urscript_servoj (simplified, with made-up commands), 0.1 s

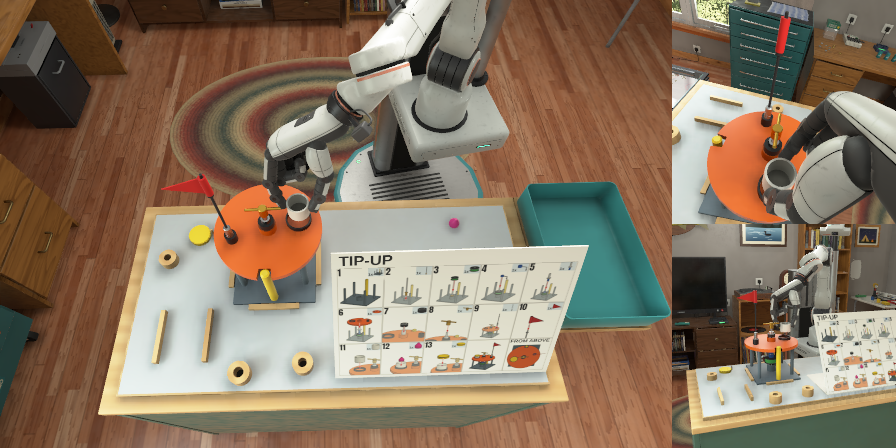R joints 43 2 96 -48 61 71, 481 -478 216, 35 -11 -93, -33 -94 -2, 21, tips 21 38 176, 21 97 178, 9 64 89, -15 61 79, -31 60 72. Torso joints 386. Camera 920 -484 892, -48 9 -87, 20 98 -1
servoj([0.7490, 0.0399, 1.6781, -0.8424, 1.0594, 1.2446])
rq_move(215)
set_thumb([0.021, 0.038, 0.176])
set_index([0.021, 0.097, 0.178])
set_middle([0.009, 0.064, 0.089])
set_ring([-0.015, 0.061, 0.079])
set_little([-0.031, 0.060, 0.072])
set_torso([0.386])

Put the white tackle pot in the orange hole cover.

servoj([0.7519, 0.0460, 1.7117, -0.8570, 1.0121, 1.2988])
rq_move(243)
set_thumb([0.022, 0.048, 0.174])
set_index([0.023, 0.086, 0.176])
set_ring([-0.014, 0.061, 0.080])
